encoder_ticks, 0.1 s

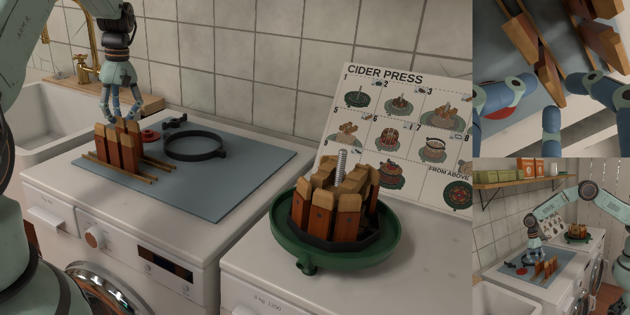R joints -30 45 73 0 62 -91, 504 307 119, -10 0 -99, -51 86 5, 29, tips 0 -23 146, 19 11 146, -19 11 147. Torso joints 313. Base. Camera -161 -502 523, 74 49 -46, 55 -83 1
1707,2564,2880,2053,2756,1010,29,0,-23,146,19,11,146,-19,11,147,313,0,0,2048

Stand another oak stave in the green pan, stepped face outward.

1707,2569,2883,2053,2747,1010,30,0,-23,146,20,11,146,-20,12,147,313,0,0,2048
